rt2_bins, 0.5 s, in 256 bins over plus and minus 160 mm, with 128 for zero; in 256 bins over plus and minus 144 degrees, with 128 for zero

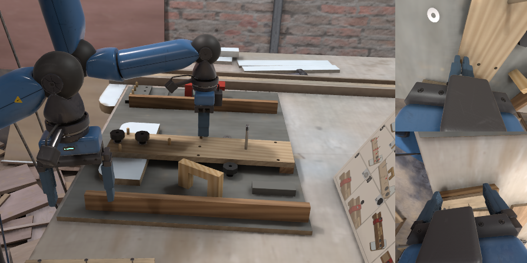R 321 -160 948, 6 1 -100, 95 31 6, 90. L 448 290 869, 0 0 -100, 20 -98 0, 7. Base. Camera 654 -749 1411, -19 87 -46, 98 22 2

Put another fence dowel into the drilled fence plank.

0 128 128 128 128 128 128 10 128 128 123 128 128 128 202 128 128 128
